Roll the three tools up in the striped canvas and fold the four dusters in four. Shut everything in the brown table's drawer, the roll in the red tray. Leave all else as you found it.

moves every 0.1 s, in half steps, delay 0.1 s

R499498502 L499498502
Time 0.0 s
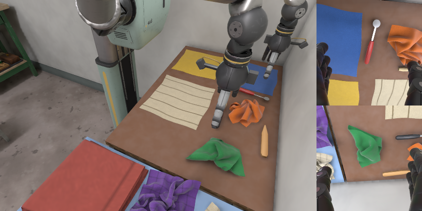C544 R544598348501600500546500589126t500425645i523574647m500574647r477574647e473508329 L616617425499600500453499412126t500576645i523426647m500426647r477426647e588522491

R498498501
R495498497500502500500
R492498492498506499500
R486496485498510499500
R479496476498514499500
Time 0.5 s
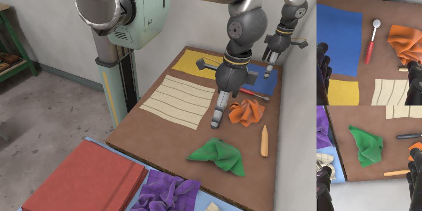C544 R543598347501600500547500588126t500425645i523574647m500574647r477574647e472508329 L616617425499600500453499412126t500576645i523426647m500426647r477426647e588522491

R474496470498516499500e477496498
R468496465496520499500e473494499
R463496460496524499500e466498496
R456498458498528499500e459504494
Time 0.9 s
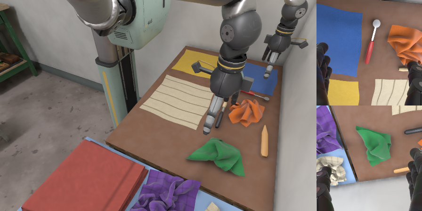C544 R538597340502600498558501581126t500425645i523574647m500574647r477574647e465508328 L616616424499600500453499412126t500576645i523426647m500426647r477426647e588522491

R452498457498530499500e455506493
R448500458498532499500e450510492
R444504459499534496500e447514493
R442508461499534496500e443516494
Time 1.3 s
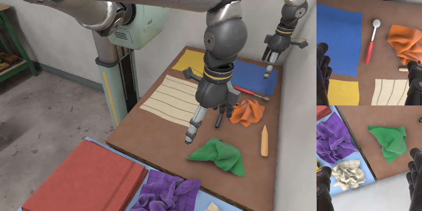C544 R528597329502600496575501566126t500425645i523574647m500574647r477574647e454510326 L616616424499600500453499412126t500576645i523426647m500426647r477426647e588522491

R442512468501534498500e445522494
R441516472503534497500e443530494
R445520479507534494500e441536495
R451522488509532494500e443540496
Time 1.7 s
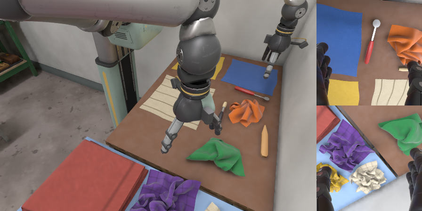C544 R515600321505600497590497544126t500425645i523574647m500574647r477574647e439515324 L616617424499600500453499412126t500576645i523426647m500426647r477426647e588522490

R459526494509526494500e450544497
R467530500510522491500e454554497
R477532508514518490500e458556498
R488532516516512490500e467558498
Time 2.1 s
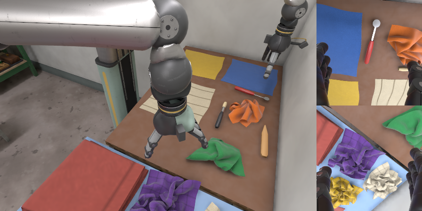C544 R507606318511599503596489524126t500425645i523574647m500574647r477574647e426527323 L616616424499600500453499412126t500576645i523426647m500426647r477426647e588522490

R498534523515504488500e475560498
R508536531515496486500e483564498
R518536537515490486500
R526536543515484486500e502566493
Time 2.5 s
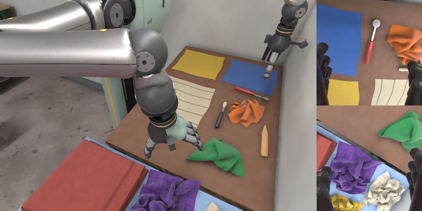C544 R507614323520597515596477518126t500425645i523574647m500574647r477574647e420542323 L616616424499600500453499412126t500576645i523426647m500426647r477426647e588522490

R533534549514478484500e509570496
R542532557513472480500e523570492
R554526565513464478500e533572493
R557524570511462479500e546570492
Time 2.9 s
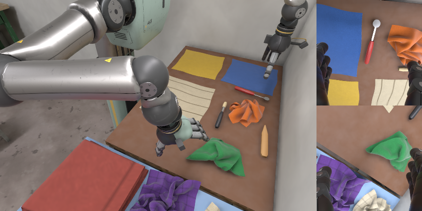C544 R515622333528591529588463530126t500425645i523574647m500574647r477574647e422556322 L616616424499600500453500412126t500576645i523426647m500426647r477426647e588522490

R564516572509460477500e554560492
R566512578507458478500e562552492
R566506580504458476500e568544493
R565502584502456477500e575534493
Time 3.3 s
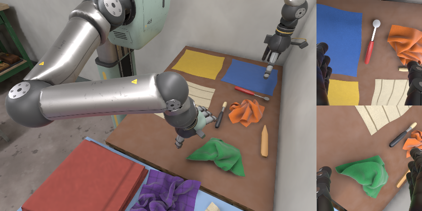C544 R528626349531584545568448551126t500425645i523574647m500574647r477574647e433569320 L616617424499600500453500412126t500576645i523426647m500426647r477426647e588522490

R561496585498454478500e581522493
R557492584496452478500e586514496
R553492583494452479500e588506498
R548490581493452479500e589496500
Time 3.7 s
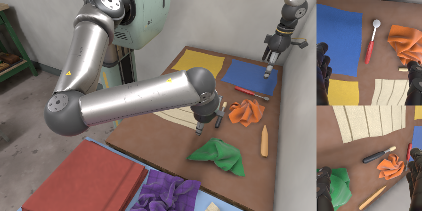C544 R542626367527579555537439570126t500425645i523574647m500574647r477574647e450574319 L616616424499600500453500412126t500576645i523426647m500426647r477426647e588522490

R540490576491452480500e587486502
R535490570487452481500e588478506
R531490562485452481500e585472509
R525492558483452484500e584460511
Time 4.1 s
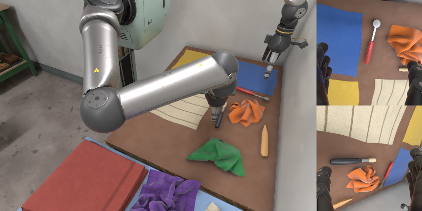C544 R551625384518580558499442581126t500425645i523574647m500574647r477574647e469571320 L616616424499600500453500412126t500576645i523426647m500426647r477426647e588522491

R518494547482456486500e576454513
R516496537480458487500e568450515
R514498529480458487500e565446518
R511498520479462489500e561444521
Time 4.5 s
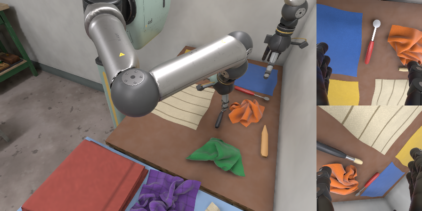C544 R556624394508586551464455582126t500425645i523574647m500574647r477574647e485561323 L616617425499600500453500412126t500576645i523426647m500426647r477426647e588522491

R509498510479464491500e555442521
R507498502477464491500e549442522
R507498496478468493500e544444526
R508496490478472493500e538442527
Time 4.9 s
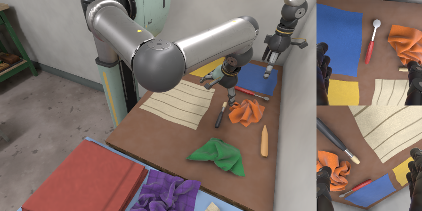C544 R558624397502593538438472573126t500425645i523574647m500574647r477574647e497549327 L616617425499600500453500412126t500576645i523426647m500426647r477426647e588522491

R507498486478474495500e534446528
R506496482478476495500e527448526
R505494478481478497500e524450527
R504492476481480497500e521456526
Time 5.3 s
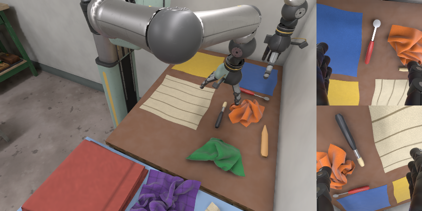C544 R560624393500597522423486563126t500425645i523574647m500574647r477574647e504537333 L616617425499600500453499412126t500576645i523426647m500426647r477426647e588522491

R504492476483482498500e519462526
R504492476483484498500e514466521
R503492479485488498500e511470520
R502492483487490499500e511474518
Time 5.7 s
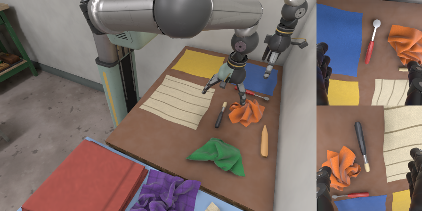C544 R561623388500600509415495552126t500425645i523574647m500574647r477574647e507527338 L616617425499600500453499412126t500576645i523426647m500426647r477426647e588522491

R502492485490492501500e508478514
R501494487492494500500e507484513
R500494492496496499500e504490509
R499496496498498499500
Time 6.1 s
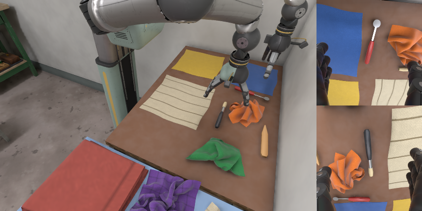C544 R562622384500600501412499547126t500425645i523574647m500574647r477574647e508522341 L616617425499600500453499412126t500576645i523426647m500426647r477426647e588522491

hold
hold
R498498501
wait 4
R496498501
hold
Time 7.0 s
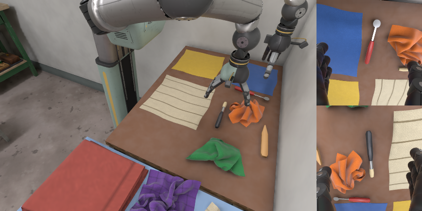C544 R562621383500600500411500546126t500425645i523574647m500574647r477574647e508521341 L616617425499600500453499412126t500576645i523426647m500426647r477426647e588522491

hold
R499500502t500501500i500499500m500499500r500499500 L496500501500492500500t500498500i500502500m500502500r500502500
R499502502t500505500i500495500m500495500r500495500 L495502503500484500500t500495500i500505500m500505500r500505500
R499506502t500508500i500492500m500492500r500492500 L493504504500474500500t500492500i500508500m500508500r500508500
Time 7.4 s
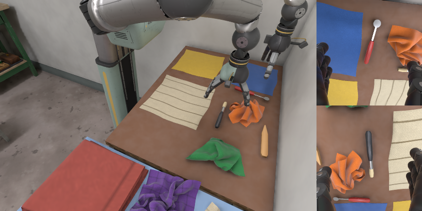C544 R562621383500600500411500546126t500425645i523573647m500573647r477573647e508521341 L616617425499600500457500410126t500575645i523427647m500427647r477427647e588522491

R499508502t500510500i500490500m500490500r500490500 L491504504500468500500t500490500i500510500m500510500r500510500
R499508502t500510500i500490500m500490500r500490500 L489504505499466498500t500490500i500510500m500510500r500510500
R499508502t500508500i500489500m500489500r500489500 L489504505499464498500t500491500i500511500m500511500r500511500
R499508502t500507499i500489499m500489499r500489499 L491506504500464500500t500493500i500511500m500511500r500511500e501506498
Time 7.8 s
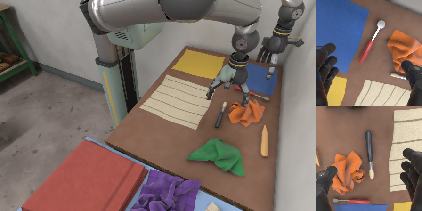C544 R562623383500600500411500546107t500436646i523561647m500561647r477561647e508522341 L615618425500600500480500402107t500564645i523439647m500439647r477439647e589524492

R499508502t500506499i500489499m500489499r500489499 L491506504500464500500t500494500i500511500m500511500r500511500e498494499
R499510502t500506500i500489500m500489500r500489500 L491506504500464500500t500494500i500511500m500511500r500511500e499498498
R499510502t500507499i500489500m500489500r500489500 L491504504500466500500t500493500i500511500m500511500r500511500
R499508502t500508499i500489500m500489500r500489500 L491506504500466500500t500492499i500511500m500511500r500511500
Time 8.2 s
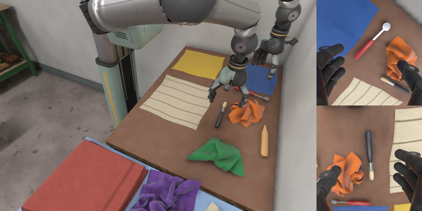C544 R562626384500600500411500546088t500443645i523548646m500548646r477548646e509524341 L613620426500600500508500400087t500557646i523452647m500452647r477452647e589524493

R498506501t500510500i500488500m500488500r500488500 L491506504500464500500t500491499i500512500m500512500r500512500
R498506501498500501500t500510500i500488500m500488500r500488500 L491508504500464500500t500490500i500512500m500512500r500512500
R499508502t500510500i500488500m500488500r500488500 L493506504499466498500t500490500i500512500m500512500r500512500e500502500
R499508502t500510500i500495500m500495500r500495500 L493506504500464500500t500490500i500511500m500511500r500511500e497494497
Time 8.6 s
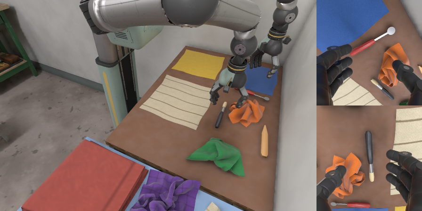C544 R563627384500600500411500546064t500453645i523535647m500535647r477535647e510525342 L612621427500600500534500406065t500548645i523465647m500465647r477465647e590526494

R499506502t500510500i500495500m500495500r500495500 L493506504500464500500t500490500i500505500m500505500r500505500e499500496
R498506501t500511500 L491506504500466500500t500490500i500505500m500505500r500505500
R498508501t500511500 L491506504500464500500t500489500
R499508502t500507499i500495499m500495499r500495499 L493506504500464500500t500488500
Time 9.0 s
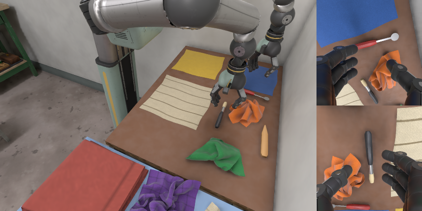C544 R563629384500600500411500546048t500463645i523529647m500529647r477529647e511526342 L610623428500600500558500419046t500537645i523473647m500473647r477473647e590526495

R499506502t500501500i500499500m500499500r500499500 L493508504500466500500t500492499i500505499m500505499r500505499
R498506501t500502500 L493508504499466498500t500499500i500500499m500500499r500500499e501504496
R498506501t500505499i500499500m500499500r500499500 L493508504499464498500t500498500e498496492
R499506502t500515497i500494499m500494499r500494499 L492506502500466500500t500498500i500498500m500498500r500498500e498500494
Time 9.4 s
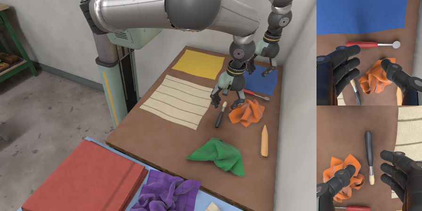C544 R563631384500600499411500546041t500468645i523527646m500527646r477527646e511527342 L609625428500600500578500437035t500529645i523476646m500476646r477476646e591528496

R499506502t500502500i500501500m500501500r500501500 L493508504500464500500e501510498
R498506501 L495508503500464500500
R498506501 L495508503500466500500
R499506502 L493508504500466500500
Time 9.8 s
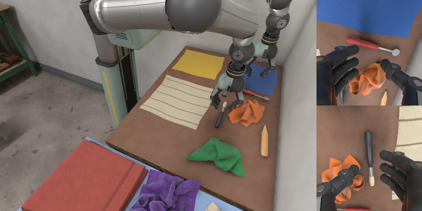C544 R563633384500600500411500546036t500473644i523526646m500526646r477526646e512528342 L608627429500600500592500461035t500528645i523475646m500475646r477475646e591529496

R499504502 L493508504500464500500
R498504501 L493508504500464500500
R498504501 L495508503500466500500
R498506501 L495510503499466498500e500504494
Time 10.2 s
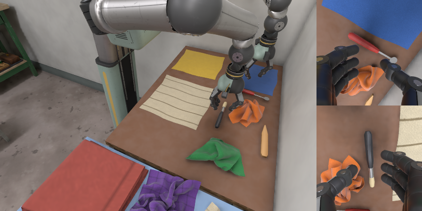C544 R563634384500600500411500546039t500471645i523527646m500527646r477527646e512529342 L607629429500600501599500487035t500527645i523475646m500475646r477475646e592532497

R499506502 L495510503499464498500e498494492
R499504502 L492508502498464501500e499498496
R496504501 L493510504498466501500
R498504501 L495510503500466500500
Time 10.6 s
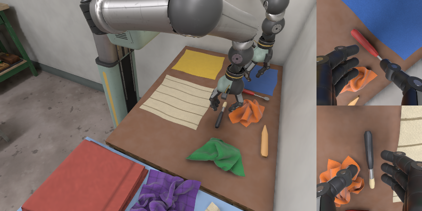C544 R563636385500600500411500546039t500471645i523527646m500527646r477527646e513530343 L606632430500600500599500515035t500527645i523475646m500475646r477475646e592532497

R498506501 L495510503500464500500
R498506501 L494510502500464500500
R499504502 L494510502500464500500
R499502502 L494510502500466500500
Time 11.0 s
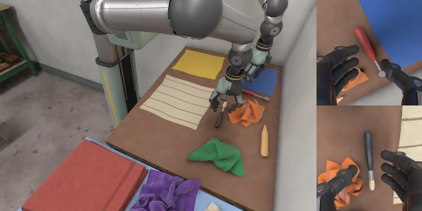C544 R563637385500600500411500546039t500471645i523527646m500527646r477527646e513531343 L605634430500600500591500541035t500527645i523475646m500475646r477475646e593535498

R498504501 L497510503499466498500e500506494
R498504501 L497510503499464498500e498494492
R498504501 L494510502500464500500e499498496
R498504501 L494510502500466500500e501510498
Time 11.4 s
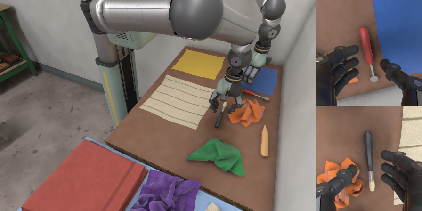C544 R563638385500600500411500546039t500471645i523527646m500527646r477527646e514532343 L605637431500600501577500564035t500527645i523475646m500475646r477475646e593536497

R498504501 L495512503500466500500
L497510503500472500500
R499502502 L496506501498480501500
hold
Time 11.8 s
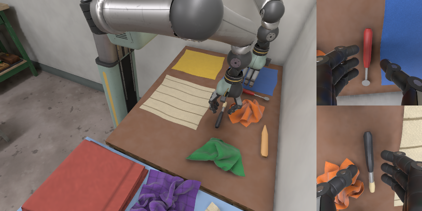C544 R563639385500600499411500546039t500471645i523527646m500527646r477527646e514532343 L604640431500600501560500580035t500527645i523475646m500475646r477475646e593538497

L499498502500498500500
hold
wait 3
L496498501
hold
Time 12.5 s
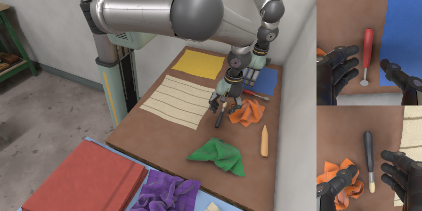C544 R563640385500600500411500546039t500471645i523527646m500527646r477527646e514532343 L604640431499600500558500581035t500527645i523475646m500475646r477475646e593539498

hold
hold
R498508501 L496508501
R498520501 L496522501
R498532501 L496536499
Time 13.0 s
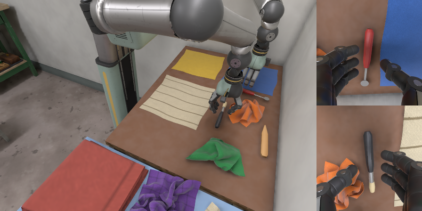C544 R563640385500600500411500546039t500471645i523527646m500527646r477527646e514533343 L604640431499600500558500581035t500527645i523475646m500475646r477475646e593539498

R499538498500498500500 L495544497
R499534498 L495538497
R498522501 L496526499
R497510503 L496514501
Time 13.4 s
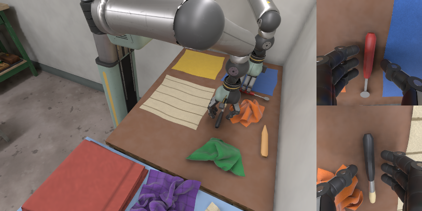C544 R563648384499600500411500546039t500471645i523527646m500527646r477527646e516538343 L603649430499600500558500581035t500527645i523475646m500475646r477475646e594545496

R496502501
hold
hold
hold
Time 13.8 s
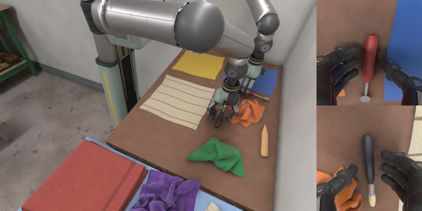C544 R563650385500600500411500546039t500471645i523527646m500527646r477527646e516539343 L603651430499600500558500581035t500527645i523475646m500475646r477475646e594546496

R500502500 L498502501
R500506500 L498504501
R498508501 L499506502
R498506501 L499506502
R499506502 L498508501
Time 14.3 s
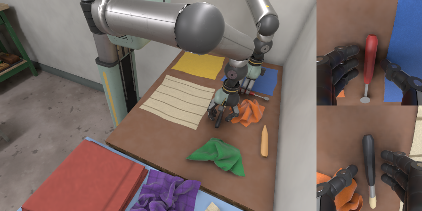C544 R563651384500600500411500546039t500471645i523527646m500527646r477527646e516540343 L603652430499600500558500581035t500527645i523475646m500475646r477475646e594547496

R499506502 L498508501
R496508501 L496506501
R496508501 L496506501
R498496501 L498498501
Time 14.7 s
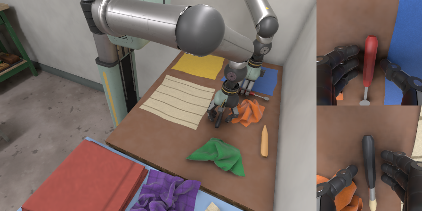C544 R563653385500600500411500546039t500471645i523527646m500527646r477527646e517541344 L603654430500600500558500581035t500527645i523475646m500475646r477475646e594548495

Lt500499500
hold
hold
hold
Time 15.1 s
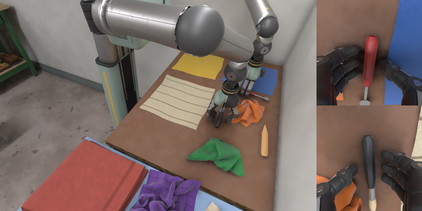C544 R563652385500600500411500546039t500471645i523527646m500527646r477528646e516541344 L603654430499600500558500581034t500527645i523475646m500475646r477475646e594548495

hold
Rt500501500i500499500m500499500r500499500 Lt500498500i500501500m500501500r500501500
Rt500504500i500496500m500496500r500496500 Lt500495500i500504500m500504500r500504500
Lt500495500
Rt500504500i500496500m500496500r500496500 Lt500495500i500504500m500504500r500504500
Rt500504500i500496500m500496500r500496500 Lt500495500i500504500m500504500r500504500
Rt500504500i500496500m500496500r500496500 Lt500495500i500504500m500504500r500504500
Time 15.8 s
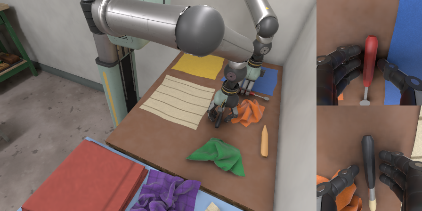C544 R563652385500600500411500546032t500474645i523524646m500524646r477524646e516541344 L603654430499600500558500581026t500522645i523478646m500478646r477479646e594548495

Rt500504500i500496500m500496500r500496500 Lt500495500i500504500m500504500r500504500
Rt500504500i500496500m500496500r500496500 Lt500495500i500504500m500504500r500504500
Rt500504500i500496500m500496500r500496500 Lt500495500i500504500m500504500r500504500
Rt500504500i500496500m500496500r500496500 Lt500499500i500504500m500504500r500504500
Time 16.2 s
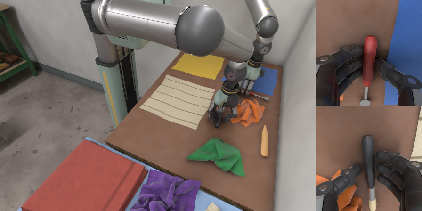C544 R563652385500600500411500546023t500478644i523519646m500519646r477520646e516541344 L603654430499600500558500581017t500517645i523483646m500483646r477483646e594548495

Rt500504500i500496500m500496500r500496500 Lt500497499i500501500m500501500r500501500
Rt500504500i500496500m500496500r500496500 L496500501t500492497i500502499m500502499r500502499
Rt500499500i500496500m500496500r500496500 Lt500487495i500504498m500504498r500504498
Rt500501500i500501500m500501500r500501500 Lt500486494i500506498m500506498r500506498
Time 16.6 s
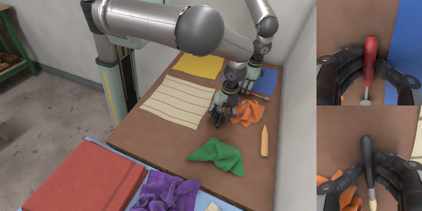C544 R563652385500600500411500546016t500482645i523516646m500516646r477516646e516541344 L603654430500600500558500581016t500517645i523484647m500484647r477484647e594548495

Rt500505498i500499499m500498499r500498499 Li500507498m500507498r500507498
Rt500511496i500497498m500497498r500497498 Lt500488495
Rt500513495i500494498m500494498r500494498
hold
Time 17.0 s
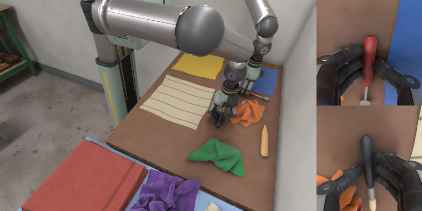C544 R563652385500600500411500546015t500483644i523515646m500515646r477515646e516541344 L603654430499600500558500581014t500515645i523484646m500484646r477484646e594548495

Ri500494498m500494498r500494498
hold
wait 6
R497490503 L498488501
R497480503 L496474501
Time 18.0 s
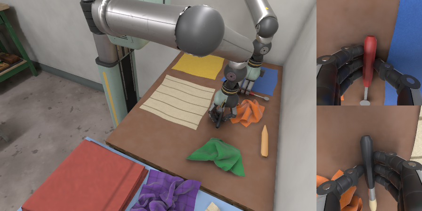C544 R563652385500600500411500546014t500484644i523515646m500515646r477515646e516541344 L603654430499600500558500581014t500515645i523484647m500484647r477484647e594548495

R495470503 L496458501
R493464504 L497448503
R493458504 L494442502
R493460504 L494446502
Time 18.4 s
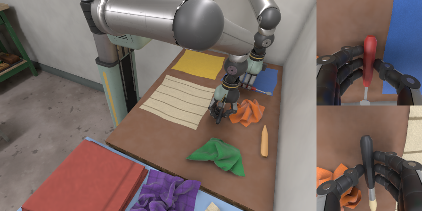C544 R562646385500600500411500546014t500484644i523515646m500515646r477515646e515538343 L603644431500600500558500581014t500515645i523484647m500484647r477484647e594543497

R493468504 L496456501e496468501
R495478503 L498468501e495468497
R496488501 L498482501
hold
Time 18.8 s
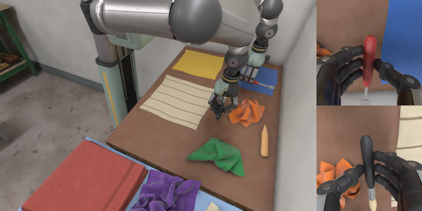C544 R561640386500600500411500546014t500484644i523515646m500515646r477515646e513534342 L602636431500600500558500581014t500515645i523484647m500484647r477484647e593537499

hold
hold
R489498507 L493498504500506500500
R479498516 L486498508500514500500
